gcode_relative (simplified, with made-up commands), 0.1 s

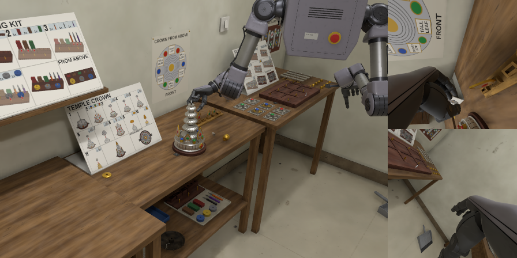R 308 -284 188, 12 -38 -92, 92 -30 25, 96, tips 15 -12 123, 26 105 124, 5 106 125, -16 106 122, -40 102 103. L 161 503 112, -77 15 -62, -21 -98 2, 18, tips 16 -30 124, 22 -63 125, 5 -64 126, -11 -40 66, -27 -38 60. Base. Camera -1585 289 888, 89 11 -45, 15 -99 5

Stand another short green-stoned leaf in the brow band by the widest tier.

T2 G91 G1 X22.9 Y-10.4 Z-3.3 A0.4 B0.8 C-3.2 S18.5
